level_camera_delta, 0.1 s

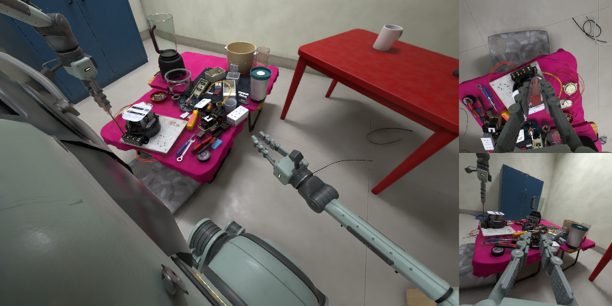R 98 429 399, -56 0 83, 83 0 56, 20. L -466 403 559, 0 100 1, -87 0 50, 20. Camera 604, 0 78 62, 100 0 0

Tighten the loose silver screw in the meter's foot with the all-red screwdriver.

R500500500500500500500 L500501500500500500480
